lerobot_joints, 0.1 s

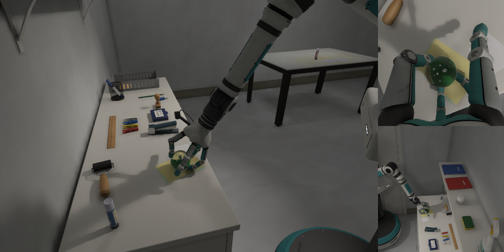R joints -19 46 105 108 14 52, 652 264 835, 43 38 -82, -61 -55 -57, 63, tips 0 -37 146, 95 -31 143, 22 33 146, -24 33 147, -89 -29 145. Torso joints 695. Camera 284 778 1309, 47 -74 -48, -85 -52 -3
{"j1.pos": -19.0, "j2.pos": 46.2, "j3.pos": 105.1, "j4.pos": 108.0, "j5.pos": 13.5, "j6.pos": 52.1, "grip.pos": 40, "thumb_x.pos": 0.0, "thumb_y.pos": -37.1, "thumb_z.pos": 145.6, "index_x.pos": 94.8, "index_y.pos": -30.7, "index_z.pos": 143.3, "middle_x.pos": 22.4, "middle_y.pos": 32.6, "middle_z.pos": 146.1, "ring_x.pos": -24.4, "ring_y.pos": 33.4, "ring_z.pos": 146.8, "little_x.pos": -89.4, "little_y.pos": -29.1, "little_z.pos": 145.2, "t1.pos": 694.7}

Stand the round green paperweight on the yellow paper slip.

{"j1.pos": -18.8, "j2.pos": 45.2, "j3.pos": 106.0, "j4.pos": 107.8, "j5.pos": 13.7, "j6.pos": 52.1, "grip.pos": 39, "thumb_x.pos": 0.0, "thumb_y.pos": -38.0, "thumb_z.pos": 145.5, "index_x.pos": 96.5, "index_y.pos": -31.3, "index_z.pos": 142.7, "middle_x.pos": 23.3, "middle_y.pos": 32.5, "middle_z.pos": 146.0, "ring_x.pos": -25.3, "ring_y.pos": 33.3, "ring_z.pos": 146.6, "little_x.pos": -89.2, "little_y.pos": -29.2, "little_z.pos": 145.3, "t1.pos": 694.8}
